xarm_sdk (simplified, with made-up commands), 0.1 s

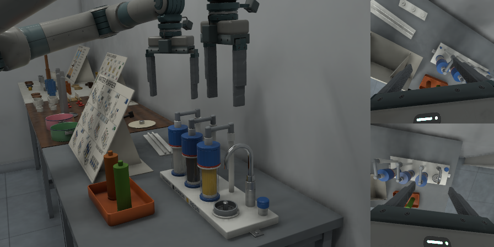R 681 -39 290, 1 0 -100, 30 -95 0, 103. L 595 245 248, 0 -1 -100, 81 -59 0, 128. Base. Camera 477 -868 468, 13 95 -27, 99 -15 -4
right.set_servo_cartesian([681.4, -39.3, 289.5, 179.8, -0.4, 17.5])
right.set_gripper_position(687)
left.set_servo_cartesian([595.1, 244.8, 248.2, 180.0, 0.4, 54.0])
left.set_gripper_position(850)
base.move(0.0, 0.0, 0.0)

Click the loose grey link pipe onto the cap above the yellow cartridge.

right.set_servo_cartesian([682.4, -89.6, 302.6, 180.0, 0.2, 17.5])
right.set_gripper_position(850)
left.set_servo_cartesian([595.1, 244.6, 248.2, 180.0, 0.4, 54.0])
base.move(0.0, -0.1, 0.0)
